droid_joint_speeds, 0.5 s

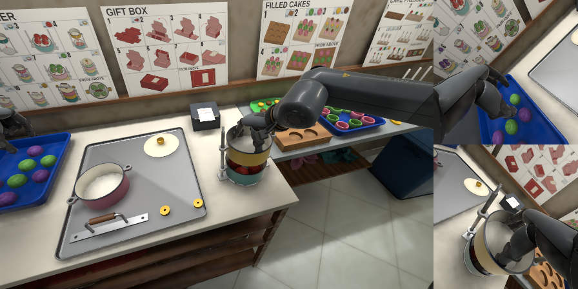R joints 74 88 -69 118 -100 50 -149, 520 -154 128, 4 1 -100, 92 39 4, 91, tips 18 -4 125, 29 105 124, 6 102 126, -13 40 67. L joints 60 104 -65 101 95 -46 16, 587 501 158, 0 0 -100, -100 1 0, 31, tips 17 -14 124, 26 -79 125, 6 -44 75, -13 -40 67. Torso joints 572. Base. Head -7 43. Camera 132 -10 511, 72 -9 -69, -12 -99 0

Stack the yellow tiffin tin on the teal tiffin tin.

[-0.11, -0.04, -0.05, 0.01, -0.19, -0.13, 0.10, 0.00, 0.000, 0.000, 0.000, 0.000, 0.000, 0.000, 0.000, 0.000, 0.000, 0.000, 0.000, 0.000, 0.00, 0.00, 0.00, 0.00, 0.00, 0.00, 0.00, 0.67, 0.000, 0.000, 0.000, 0.000, 0.000, 0.000, 0.000, 0.000, 0.000, 0.000, 0.000, 0.000, 0.000, 0.000, 0.000, 0.000, 0.00, 0.00]
